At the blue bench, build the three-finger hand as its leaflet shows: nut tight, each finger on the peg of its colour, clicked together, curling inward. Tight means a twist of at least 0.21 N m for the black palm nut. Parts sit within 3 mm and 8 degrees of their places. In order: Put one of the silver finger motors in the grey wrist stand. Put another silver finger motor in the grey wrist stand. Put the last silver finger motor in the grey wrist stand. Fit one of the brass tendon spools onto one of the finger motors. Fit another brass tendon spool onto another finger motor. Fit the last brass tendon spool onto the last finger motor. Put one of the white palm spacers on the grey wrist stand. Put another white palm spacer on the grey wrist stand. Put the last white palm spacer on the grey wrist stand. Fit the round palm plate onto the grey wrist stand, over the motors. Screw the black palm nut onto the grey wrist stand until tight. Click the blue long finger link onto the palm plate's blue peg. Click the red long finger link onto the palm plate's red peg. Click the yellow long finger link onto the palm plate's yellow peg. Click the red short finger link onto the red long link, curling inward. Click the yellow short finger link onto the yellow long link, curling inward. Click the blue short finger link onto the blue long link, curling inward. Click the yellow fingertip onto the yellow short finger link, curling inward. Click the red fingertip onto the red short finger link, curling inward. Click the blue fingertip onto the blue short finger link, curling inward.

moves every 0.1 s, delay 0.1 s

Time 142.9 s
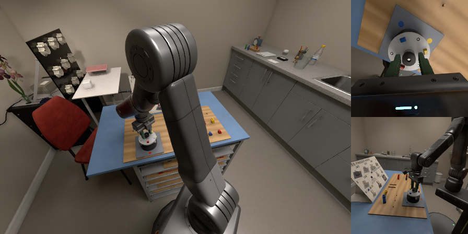C543 R459646366500600500558500582039e495521311 E531543

R501500500500440500500
R500500500500440500500
R501499500500441500500
R501499499500441500500
R501499499500440500500
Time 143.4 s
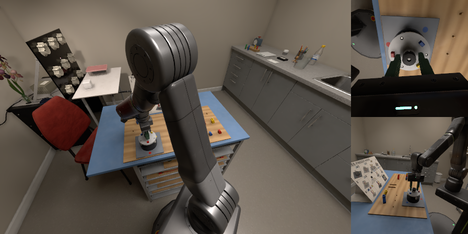C543 R459646366500600500453500588039e495521311 E531543

R501500500500440500500
R501500500499441500500
R501500500499441500500
R501499500500440500500
R501499499500444500500
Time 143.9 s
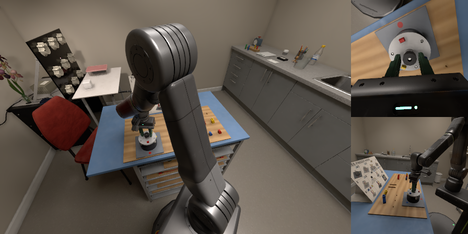C543 R459646366500600499400500497039e494521311 E531543

R501499499500465500500
R501500500500487500500
hold
hold
R500499499500501501461
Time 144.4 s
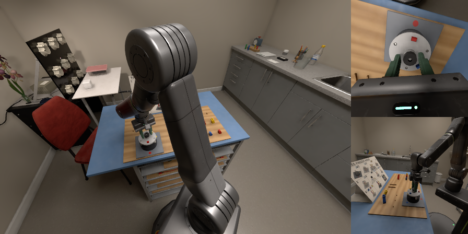C543 R459646366501600500416501446039e494521311 E531543

hold
R501499500500500500500
hold
hold
hold
R501500500500504500500
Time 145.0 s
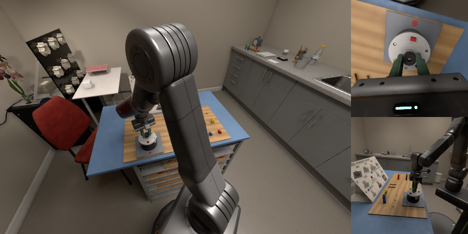C543 R459646366500600500416500446027e495521311 E531543

R501500500500525500500
R501500500500547500500
R501500500500557500500
R501500500501559500500
R501500500501560499500
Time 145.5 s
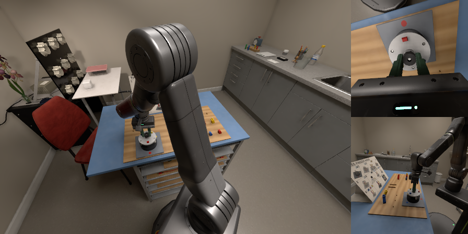C543 R459646366500600500400500501027e495521311 E531543

R501500500501560499500
R501500500501559499500
R501500500501559499500
R501500500500560499500
R501500500500560499500
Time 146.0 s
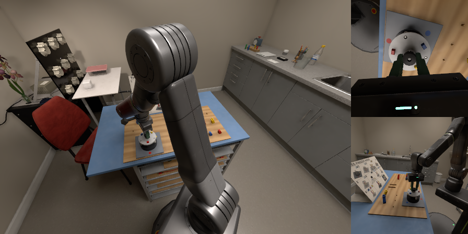C543 R459646366500600500456500590027e495521311 E531543

R501500500500560499500
R501500500500560499500
R501500500501559499500
R501500500501559499500
R501500500501560499500
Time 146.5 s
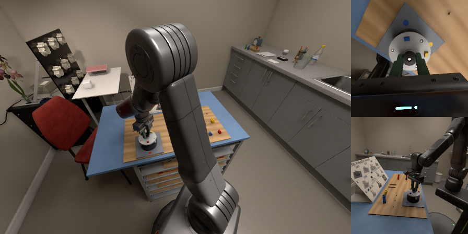C543 R459646366500600500560500580027e495521311 E531543

R501500500501560499500
R501500500501560499500
R501500501501560499500
R501500501500559499500
R502500501500559499500
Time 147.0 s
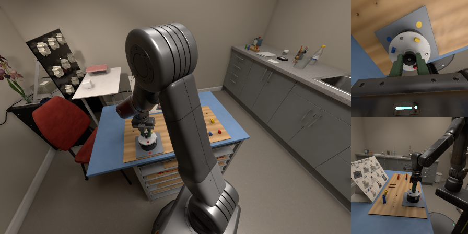C543 R459646366500600500598500481027e494521311 E531543

R502500500501560499500
R502500500500560499500
R502500500500560499500
R502500500500559499500
R502500500500559499500
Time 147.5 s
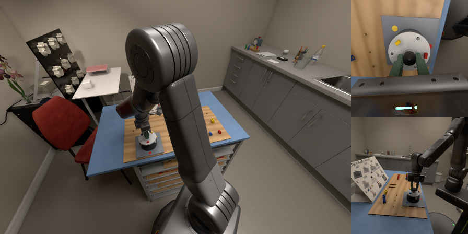C543 R459646366500600500527500404027e495521311 E531543

R502500500500556499500
R502500500500536499500
hold
hold
hold
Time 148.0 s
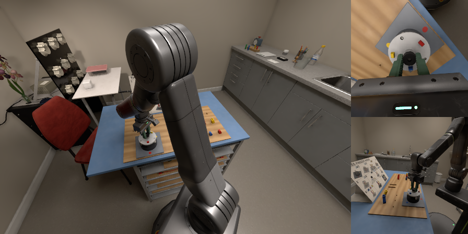C543 R459646366500600500454500411027e495521311 E531543

R502500500500500499511
hold
hold
hold
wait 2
R500499500500487500500
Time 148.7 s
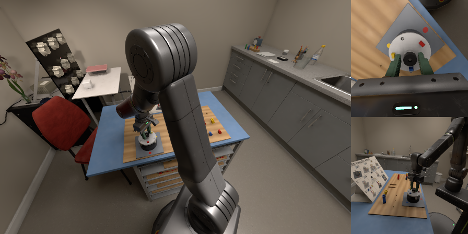C543 R459646366500600500453500412038e494522311 E531543

R500499500500465500500
R501499499500449500500
R501499499500444500500
R501499500499444500500
R501500500499444500500
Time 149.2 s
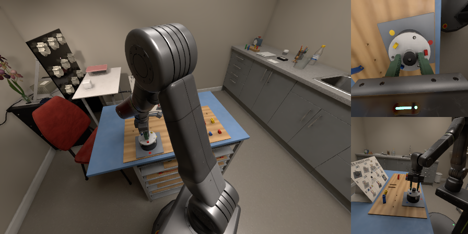C543 R459646366501600500527500404038e494521311 E531543

R501500500499443500500
R501500499500443501500
R501499499500444501500
R501499499500444500500
R501500500499444500500
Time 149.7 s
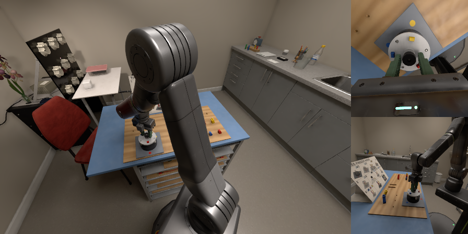C543 R459646366500600500597500475038e495521311 E531543

R501500500499444500500
R501499500500444500500
R501499499500443500500
R501500499500443500500
R500500500500444500500
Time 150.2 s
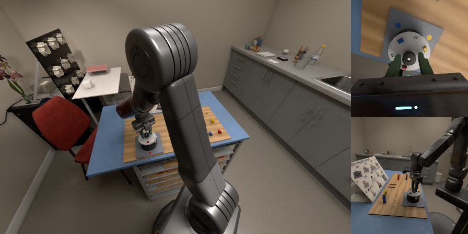C543 R459646366500600500570500572038e495521311 E531543

R500499500500444500500
R501499500500444500500
R501500500499444500500
R501500500499444500500
R501500499500456500500
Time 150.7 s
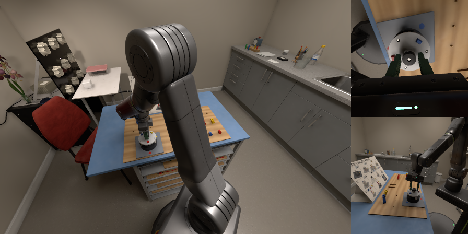C543 R459646366500600500474501596038e494522311 E531543

R501499499500478500500
hold
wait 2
R501499500500500500462
hold
hold
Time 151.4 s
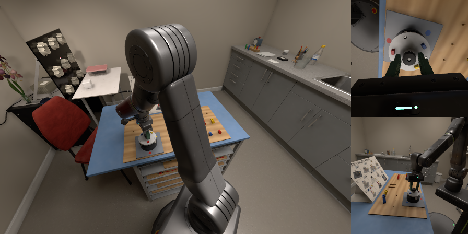C543 R459646366501600500446501584038e494522311 E531543

R501500499
hold
hold
R501500500501512501500
R501500500501533500500
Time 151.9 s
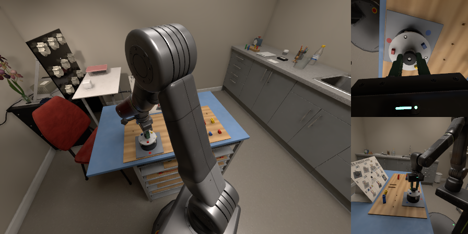C543 R459646366501600499448501585029e494522311 E531543

R501500500501549500500
R500500500501554500500
R500500500501554500500
R500500500501554500500
R500500500501554500500
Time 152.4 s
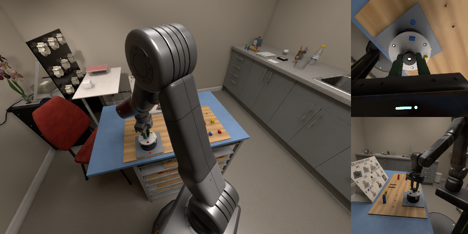C543 R459646366501600499535500594029e494522311 E531543

R501500501501554500500
R501500501501554500500
R501500501501555500500
R501500501501555499500
R501500501501554499500
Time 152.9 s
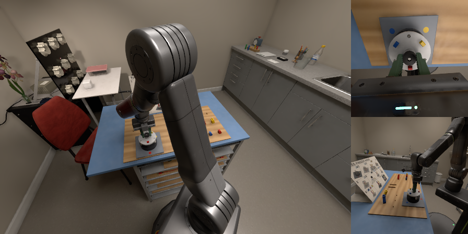C543 R459646365500600499598500520029e494521311 E531543

R501500501501549499500
R501500501501540500500
R502500501501534500500
R501500500501532500500
R501500499500531500500
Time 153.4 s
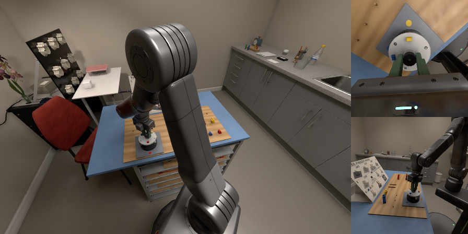C543 R459646366500600500584500445027e494521311 E531543

R501500499500531500500
R501500499500532500500
R501500499500532499500
R500500500500525499500
R500500500500513500500
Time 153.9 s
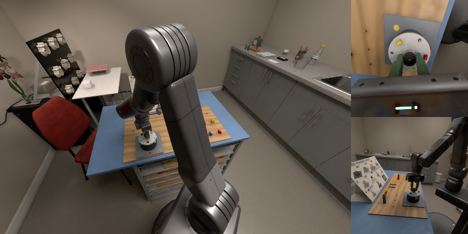C543 R459646366500600500542500409027e494521311 E531543

hold
hold
R500500500500501500511
hold
hold
R501500500500501500500
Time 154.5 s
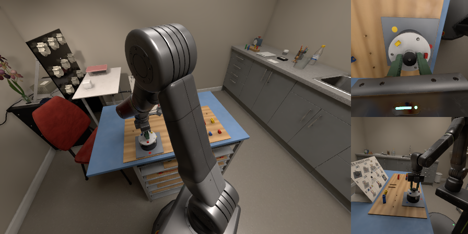C543 R459646366500600500536500407038e494522311 E531543

R501497499500501500504
R501486500
R498477504500499500500
R491479517500497500500
R482488531500495500500
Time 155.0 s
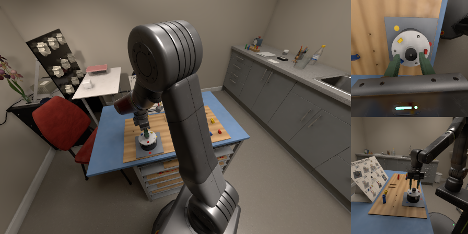C543 R458640367500600500536500407042e496520310 E531543

R477499540500494500500
R476507541500493500500
R476510541500492501500
R476511541500491501500
R477511541500491500500
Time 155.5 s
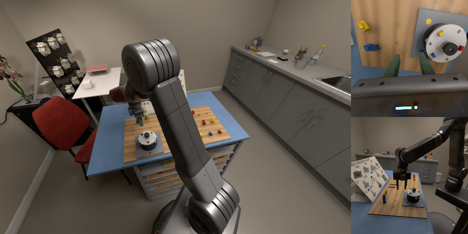C543 R445641388500600499548499412042e487529322 E531543

R477511540501492500500
R478510538501493501500
R480509534501493501500
R485507526500493500500
R490504518500495500500
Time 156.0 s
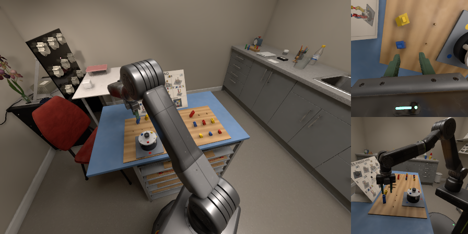C543 R433647408501600500560499420042e477545337 E531543

R495501509501497501500
hold
R500499499
hold
hold
hold
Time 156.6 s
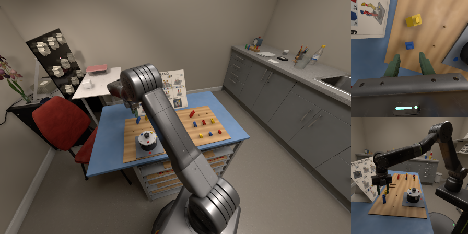C543 R431648412500600500563500423042e475550340 E531543

hold
R500499498
hold
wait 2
R503511500
R504524501
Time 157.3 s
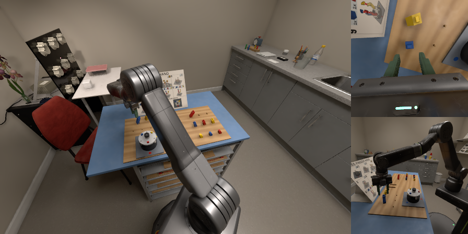C543 R431648412500600500563500423042e475549340 E531543

R504533500500501500500
R502534500
R501528499
R501520499500500500500
R500509499
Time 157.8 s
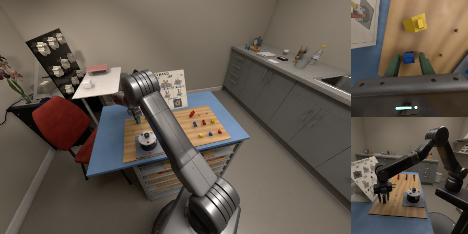C543 R432664412500600500563500422042e472556344 E531543

hold
hold
R501499499500500500460
R501499499500500500460
R501499499500500500460
R501499500500500500466
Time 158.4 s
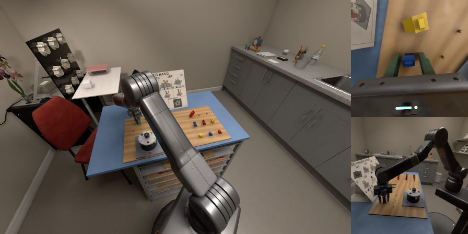C543 R432666412500600500563500422034e471557344 E531543

hold
hold
hold
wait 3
R501487498500498500500
R501475496500495500500
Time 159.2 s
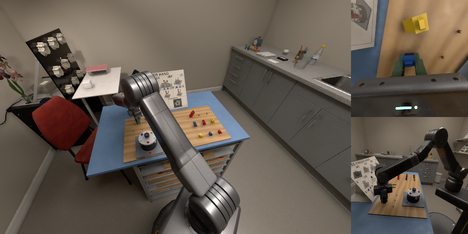C543 R432666412500600500563500422020e471557344 E531543

R504472491500488500500
R507476485500481500500
R509480479500476500500
R510482476500472500500
R511485475500468500500
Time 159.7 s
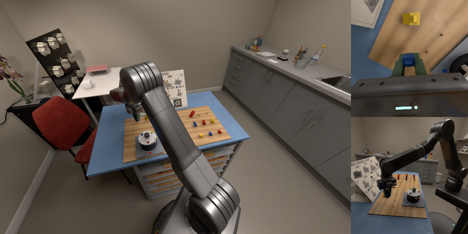C543 R435653405500600500584500446020e475547338 E531543

R511487474499466500500
R511488473499465500500
R511488474500464500500
R511488474500463500500
R512489474500462499500
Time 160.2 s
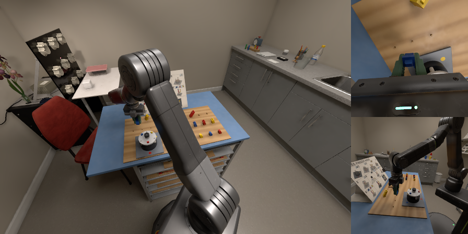C543 R441646391500600500600500508020e481536328 E531543

R512489474500463499500
R511488474500464500500
R511489474499466500500
R511491475499469500500
R510495478500472500500
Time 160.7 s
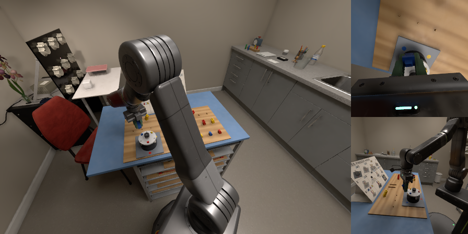C543 R446641378500600500574500568020e488527318 E531543

R508498482500476500500
R506503487500482499500
R504507492500489500500
R503505496500495500500
hold
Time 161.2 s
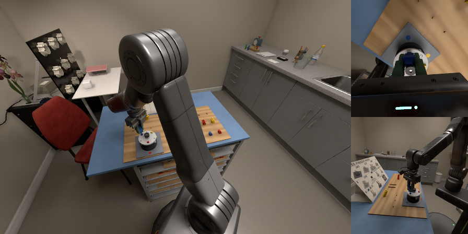C543 R449642371500600501547499588020e491524313 E531543

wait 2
R500500500
hold
R501502499
R502503498501499501500
R502504499
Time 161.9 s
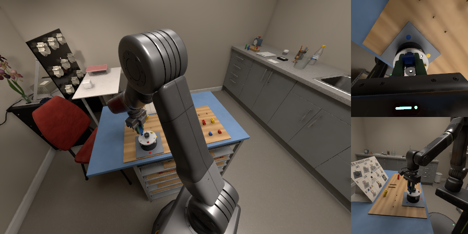C543 R450643370500600501546499589020e490524313 E531543

R501504499
R501505500
R501505500
R501505500
R501505499
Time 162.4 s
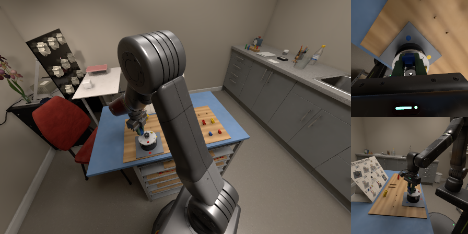C543 R450646370500600501546499589020e490524314 E531543

R501505499
R501505499
R501504500
R500506500
R500508500
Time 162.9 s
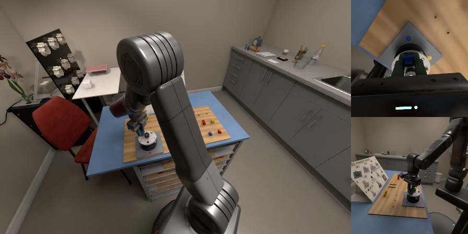C543 R450647370500600501546499589020e488525315 E531543

R500510500
hold
hold
R501506499
R501502499
R500499499
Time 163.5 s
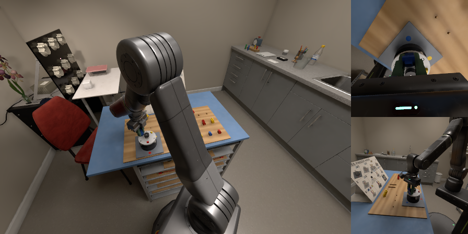C543 R449648371499600501546499589020e488525315 E531543

R500497499
hold
hold
R501499499
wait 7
R501499499500500500510
hold
hold
hold
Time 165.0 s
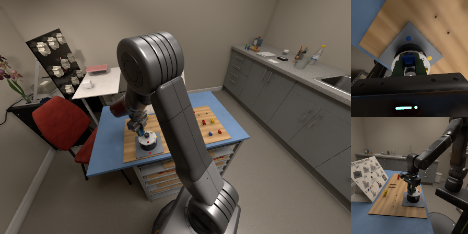C543 R450648370499600501546499589020e489525314 E531543

hold
hold
R500496500
R500482500
R502467501500500500512
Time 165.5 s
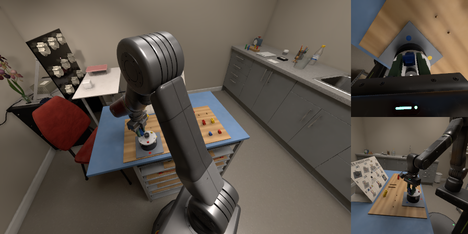C543 R450647370500600501546499589030e489525314 E531543

R507458504
R514459510500498500500
R527476519500495500500
R539495528500492500500
R544507532499491499500
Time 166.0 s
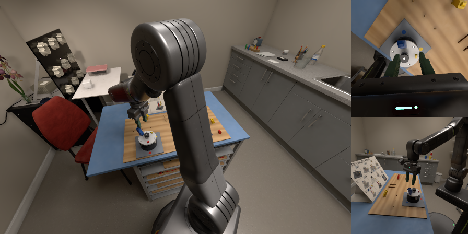C543 R456629375499600502542499591042e499519310 E531543

R544511532500490499500
R544512532500489500500
R545511531500488500500
R544511531500488500500
R544511532501488499500
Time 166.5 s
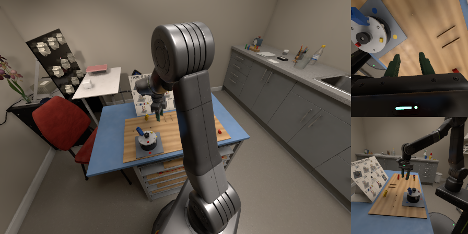C543 R479635392499600500524500597042e504522321 E531543

R544511532501487499500
R544511531500487500500
R544511530500487500500
R543511531500488499500
R543510531501488499500
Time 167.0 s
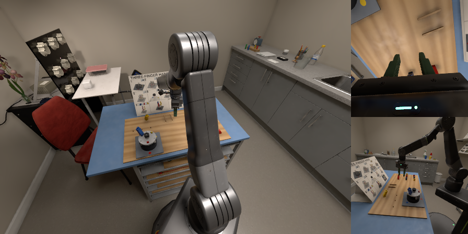C543 R502641409499600500500500600042e511528335 E531543

R543510531501489500500
R541510529500490500500
R537509526500490500500
R529507520501492499500
R520504513501494499500
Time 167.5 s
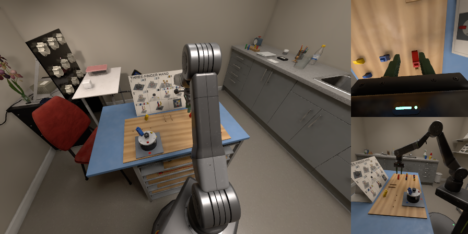C543 R524647426499600499480500598042e520537348 E531543

R510501506500496500500
hold
hold
hold
hold
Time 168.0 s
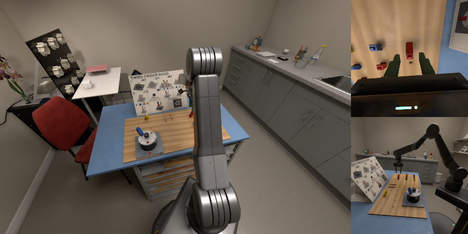C543 R529648429500600499474501596042e522540352 E531543

hold
R499499498
hold
hold
hold
R502511499
